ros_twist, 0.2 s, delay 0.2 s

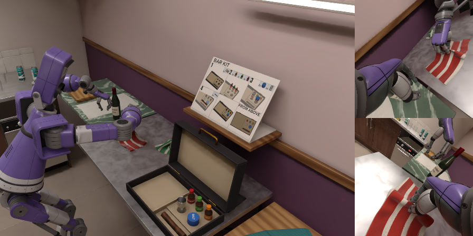R 531 52 59, 0 -1 -100, -2 100 -1, 0, tips 15 34 126, 24 47 125, 3 49 126, -12 47 121. L 499 270 150, 0 0 -100, -91 42 0, 25, tips 15 -27 124, 21 -66 125, 4 -67 125, -12 -67 122. Base. Camera -170 -1491 1077, 51 71 -48, 81 -59 0

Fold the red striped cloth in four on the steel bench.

right_twist: {linear: {x: 0.034, y: -0.008, z: 0.147}, angular: {x: 0.00, y: 0.00, z: 0.00}}
right_gripper: {position: 0.000}
right_thumb: {thumb_x: 0.000, thumb_y: 0.000, thumb_z: 0.000}
right_index: {index_x: 0.000, index_y: 0.000, index_z: 0.000}
right_middle: {middle_x: 0.000, middle_y: 0.000, middle_z: 0.000}
right_ring: {ring_x: 0.000, ring_y: 0.000, ring_z: 0.000}
left_twist: {linear: {x: 0.000, y: 0.000, z: 0.000}, angular: {x: 0.00, y: 0.00, z: 0.00}}
left_gripper: {position: 0.024}
left_thumb: {thumb_x: 0.000, thumb_y: 0.000, thumb_z: 0.000}
left_index: {index_x: 0.000, index_y: 0.000, index_z: 0.000}
left_middle: {middle_x: 0.000, middle_y: 0.000, middle_z: 0.000}
left_ring: {ring_x: 0.000, ring_y: 0.000, ring_z: 0.000}
cmd_vel: {linear: {x: 0.000, y: 0.000}, angular: {z: 0.00}}
